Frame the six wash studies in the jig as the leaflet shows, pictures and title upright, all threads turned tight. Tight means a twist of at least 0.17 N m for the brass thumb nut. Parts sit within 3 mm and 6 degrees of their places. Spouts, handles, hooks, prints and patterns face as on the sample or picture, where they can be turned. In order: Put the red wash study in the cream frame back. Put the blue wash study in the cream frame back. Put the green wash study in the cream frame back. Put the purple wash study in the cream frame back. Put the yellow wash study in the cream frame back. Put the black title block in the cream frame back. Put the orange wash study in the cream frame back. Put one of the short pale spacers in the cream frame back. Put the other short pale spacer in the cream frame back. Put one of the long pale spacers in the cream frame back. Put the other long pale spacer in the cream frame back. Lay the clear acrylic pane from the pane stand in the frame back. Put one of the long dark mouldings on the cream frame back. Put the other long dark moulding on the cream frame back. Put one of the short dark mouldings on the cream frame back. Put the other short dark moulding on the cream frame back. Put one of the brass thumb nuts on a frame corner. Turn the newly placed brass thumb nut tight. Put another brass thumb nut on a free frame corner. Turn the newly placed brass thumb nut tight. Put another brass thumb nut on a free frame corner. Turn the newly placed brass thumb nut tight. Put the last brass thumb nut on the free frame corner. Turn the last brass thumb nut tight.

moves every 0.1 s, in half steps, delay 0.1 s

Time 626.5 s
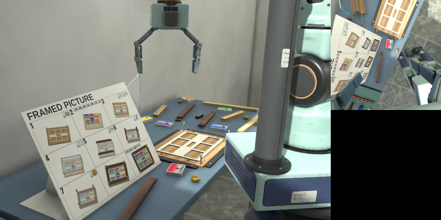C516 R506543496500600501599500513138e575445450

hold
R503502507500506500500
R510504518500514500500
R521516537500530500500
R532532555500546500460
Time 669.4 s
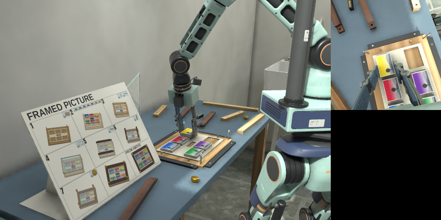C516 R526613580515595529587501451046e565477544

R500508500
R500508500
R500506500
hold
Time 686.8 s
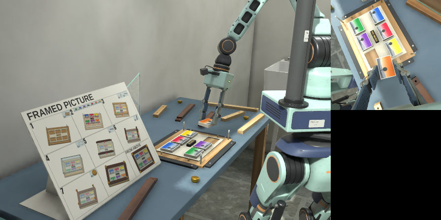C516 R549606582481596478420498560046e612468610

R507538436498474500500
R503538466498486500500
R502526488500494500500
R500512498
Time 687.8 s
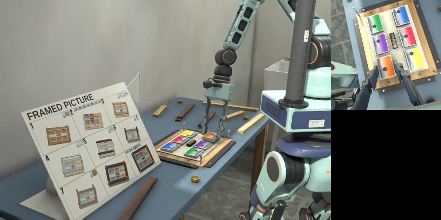C516 R549614573485596475413499549046e602472610

R498510498
R500510500
R502510500
R500510500
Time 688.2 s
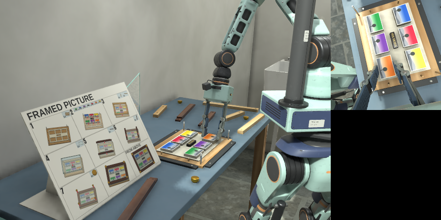C516 R549616573486596474413501549046e600474611

hold
R500500500
hold
hold
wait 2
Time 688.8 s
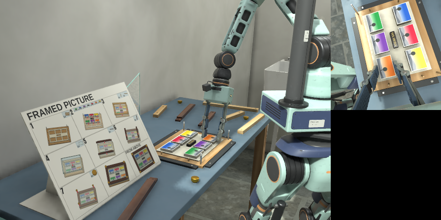C516 R549616573486596474413500549046e599474611

hold
R500500500500500500510
R500500500500500500508
hold
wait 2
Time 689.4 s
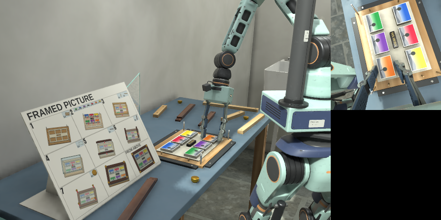C516 R549616573486596474413500549054e599474611

hold
R500484502
R503466507
R511444524502502498500
R521434548505504497487
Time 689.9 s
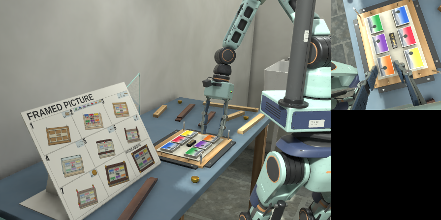C516 R550609575486596475413500549054e607470611

R533448578507506495500
R544474601507508493500
R549492617509510491500
R552500625511510492500
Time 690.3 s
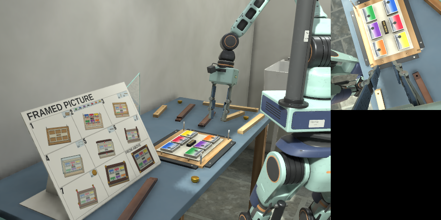C516 R559602595490598482416502555041e623466611

R552502625511510492500
R552502625511510492500
R554502625511512494500
R554502627511512494500
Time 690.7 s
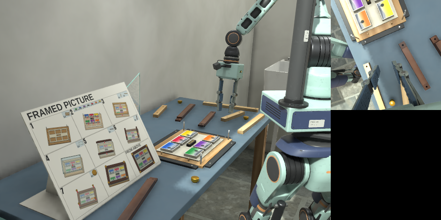C516 R571602623494599489421502561041e633467613

R553504623511510492500
R549510618513510492500
R540526597511508494500
R530540571509508495500
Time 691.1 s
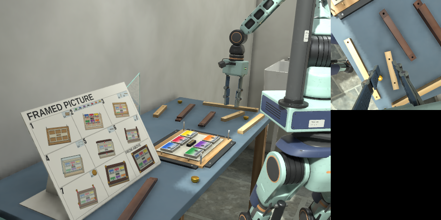C516 R582604647499600497426501567041e636472618

R516538541
R508528517504502499500
R501514504
R498504500
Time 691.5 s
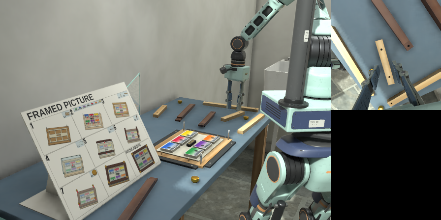C516 R585611653500600499427501569041e635476622

hold
hold
R500508498
R501516496
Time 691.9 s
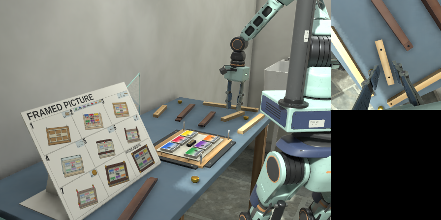C516 R585611652500600500427500569041e634476622

R501528496
R500534498
R498530500
R500520500
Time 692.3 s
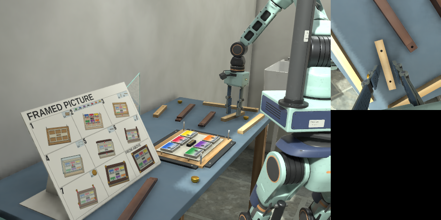C516 R585618652500600499427501569041e632479624

R500508500502500500500
R500502500
hold
R500500500500500500472
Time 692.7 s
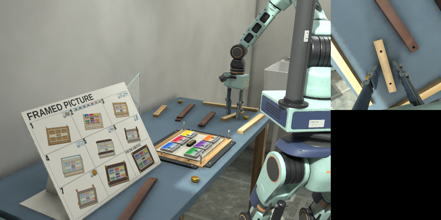C516 R585619652500600500427500569041e631479625

hold
hold
hold
hold
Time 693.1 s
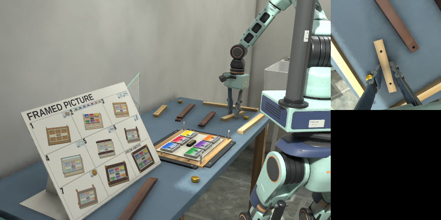C516 R585619652500600500427500569024e631479625

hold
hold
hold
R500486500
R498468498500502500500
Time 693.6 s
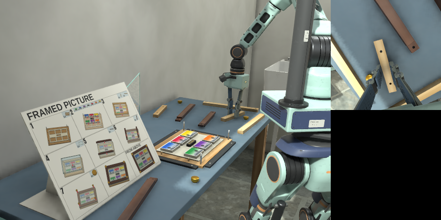C516 R585619652500600500427500569023e632479624

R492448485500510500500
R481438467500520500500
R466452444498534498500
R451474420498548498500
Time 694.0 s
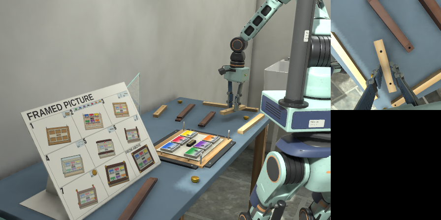C516 R582607647500600501435499576024e630470616

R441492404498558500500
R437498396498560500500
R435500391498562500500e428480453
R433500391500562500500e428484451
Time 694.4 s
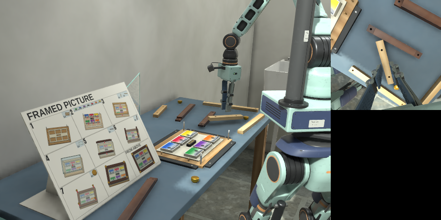C516 R569605626500600501473499596016e614463605

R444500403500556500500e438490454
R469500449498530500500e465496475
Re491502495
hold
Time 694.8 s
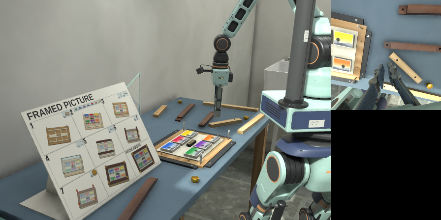C516 R559605610501600501504499600013e605462598

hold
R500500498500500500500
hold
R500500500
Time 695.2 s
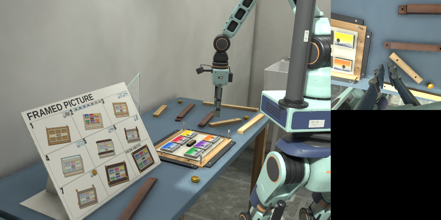C516 R559605610500600501504499600013e605462598

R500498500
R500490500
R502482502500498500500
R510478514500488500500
